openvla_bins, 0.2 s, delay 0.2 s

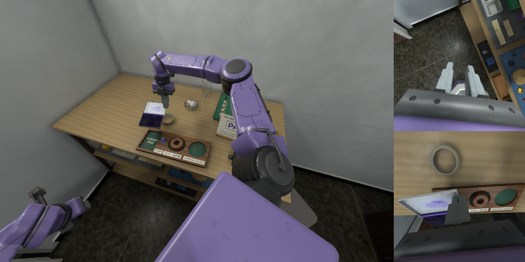R -160 -134 731, -3 74 67, 99 13 -9, 1. L -411 276 500, -25 33 91, 79 -47 39, 28. Base. Head -51 50. Camera 653, 0 -64 -77

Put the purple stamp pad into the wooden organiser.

110 133 129 135 98 94 0 128 128 128 128 128 128 76 128 128 128 128 128
